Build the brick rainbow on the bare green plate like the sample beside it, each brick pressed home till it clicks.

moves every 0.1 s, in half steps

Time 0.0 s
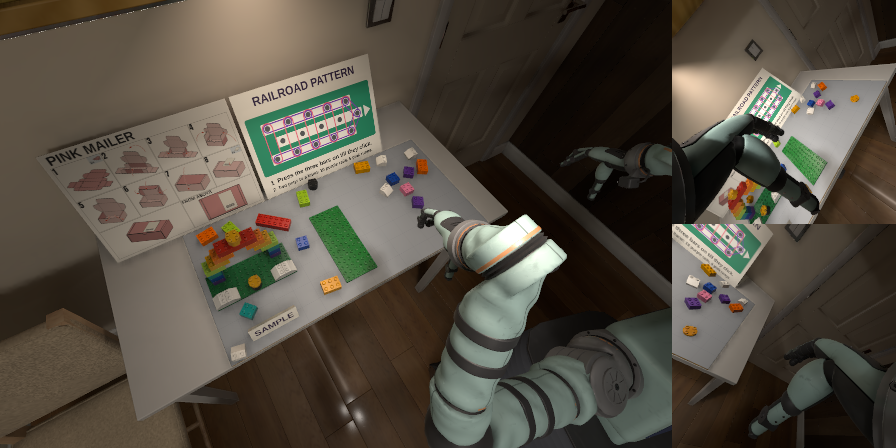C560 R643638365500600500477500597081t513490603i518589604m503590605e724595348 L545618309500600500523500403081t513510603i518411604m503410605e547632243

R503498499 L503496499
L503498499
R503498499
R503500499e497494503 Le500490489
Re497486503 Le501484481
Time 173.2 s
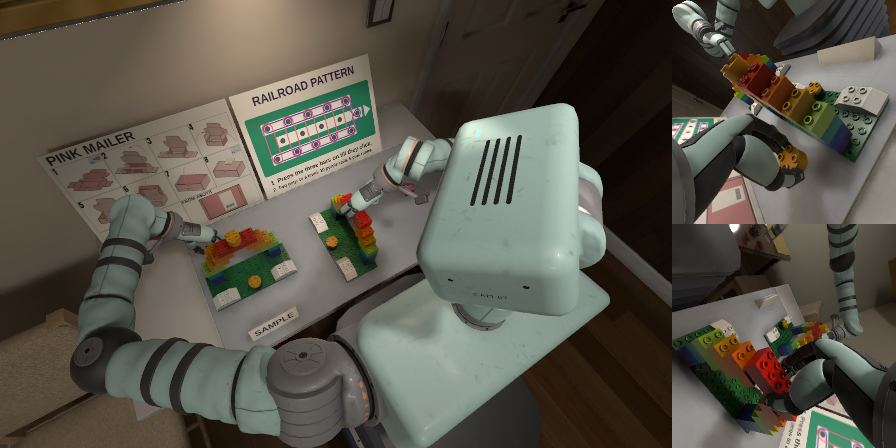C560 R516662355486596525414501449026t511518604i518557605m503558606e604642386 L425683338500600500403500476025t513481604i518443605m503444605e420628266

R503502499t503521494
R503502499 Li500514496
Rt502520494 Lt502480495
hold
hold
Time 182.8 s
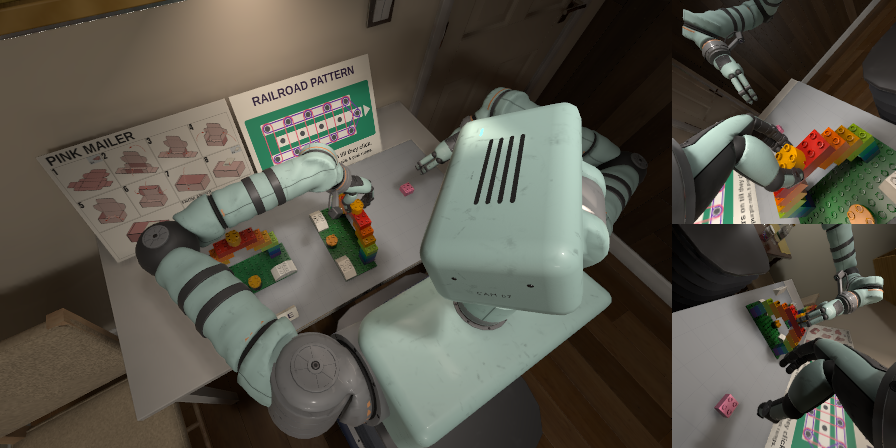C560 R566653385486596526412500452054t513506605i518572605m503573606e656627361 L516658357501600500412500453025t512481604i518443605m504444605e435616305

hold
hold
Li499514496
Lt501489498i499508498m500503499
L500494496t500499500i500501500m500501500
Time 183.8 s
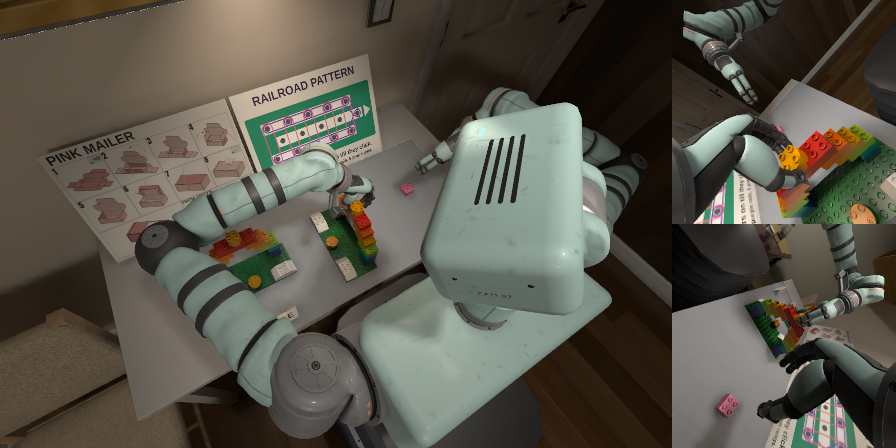C560 R566653385486596526412500452054t513506605i518572605m503573606e656627361 L516657356501600500412500453031t513484605i518440606m504441605e435615305

L499468497t500511500i500487500m500487500
L489452489t500508500
L470442471m500493500
L447446454
L427462438i499500500
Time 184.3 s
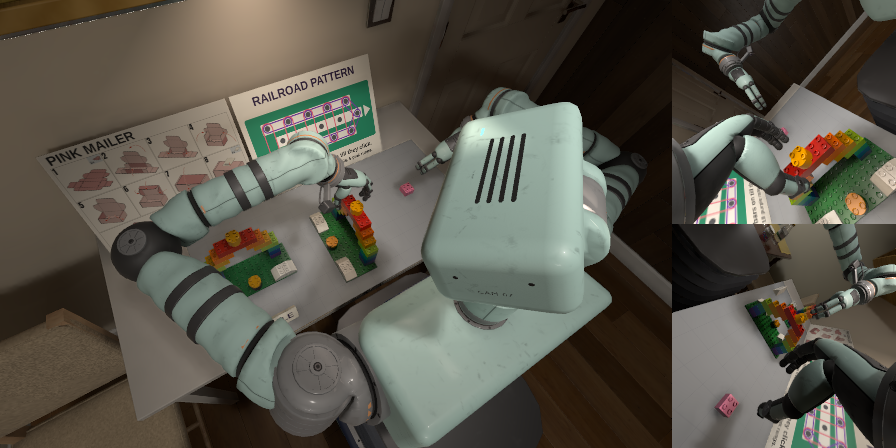C560 R566653385486596526412500452054t513506605i518572605m503573606e656627361 L510646351500600500412500453053t513493605i518428606m504428605e430608298

L419478431
L419488432
L430494441
L448496457
L468496471
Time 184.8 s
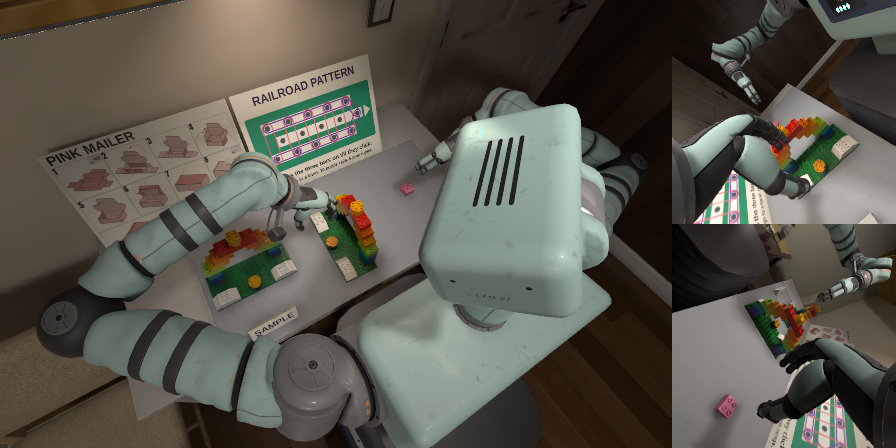C560 R565653385486596526412500452054t513506605i518572605m503573606e656627361 L491643335501600500412501453053t513494605i517428606m504428606e420606273

L486498486
hold
hold
hold
hold
hold
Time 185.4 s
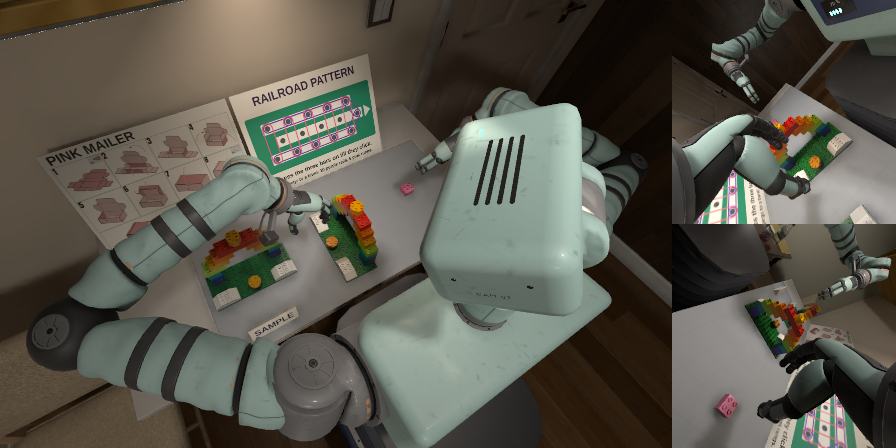C560 R565653385486596526412500452054t513506605i518572605m503573606e656627361 L489643334501600500412500453053t513494605i517428606m504428606e420606271

L498498495
hold
hold
L499498497
hold
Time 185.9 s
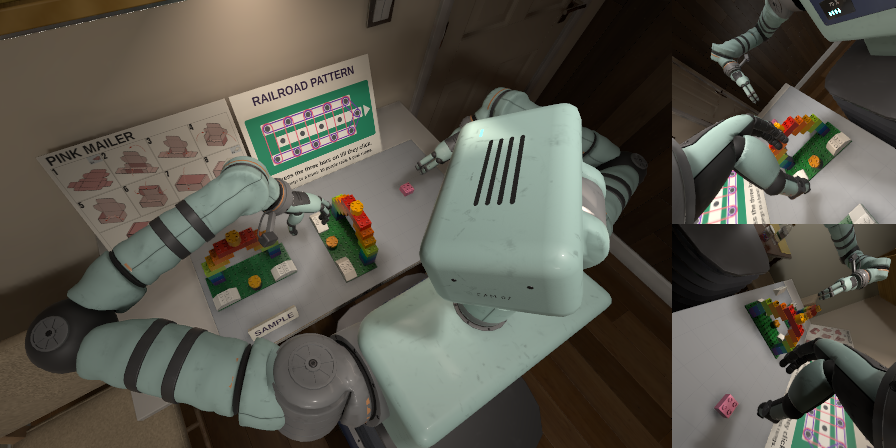C560 R565653385486596526412500452054t513506605i518572605m503573606e656627361 L489643334501600500412500453053t513494605i517428606m504428606e420606270

hold
hold
hold
hold
hold
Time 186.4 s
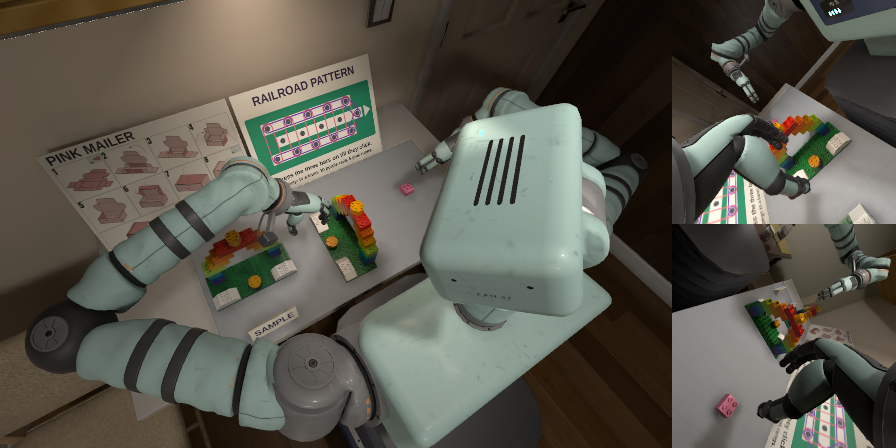C560 R565653385486596526412500452054t513506605i518572605m503573606e656627361 L489643334501600500412500453053t513494605i517428606m504428606e420606270

done
